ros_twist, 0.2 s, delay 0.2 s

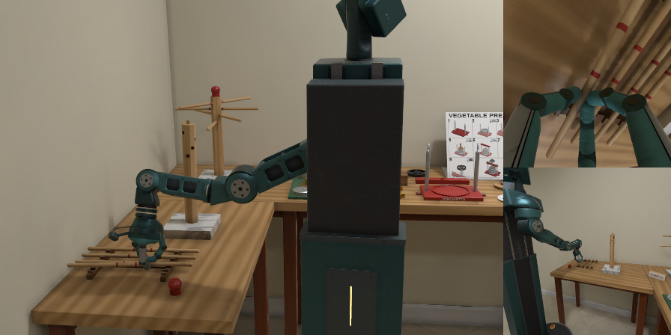R 61 592 52, 29 13 -95, 95 8 31, 7, tips 0 -17 153, 8 4 148, -7 4 148. Base. Camera -1475 -69 778, 94 21 -27, 21 -98 -3

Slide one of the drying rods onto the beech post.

twist: {linear: {x: 0.001, y: -0.001, z: 0.044}, angular: {x: 0.00, y: 0.00, z: 0.00}}
gripper: {position: 0.000}
thumb: {thumb_x: 0.000, thumb_y: -0.007, thumb_z: 0.004}
index: {index_x: 0.009, index_y: 0.005, index_z: 0.011}
middle: {middle_x: -0.009, middle_y: 0.004, middle_z: 0.007}
cmd_vel: {linear: {x: 0.000, y: 0.000}, angular: {z: 0.00}}
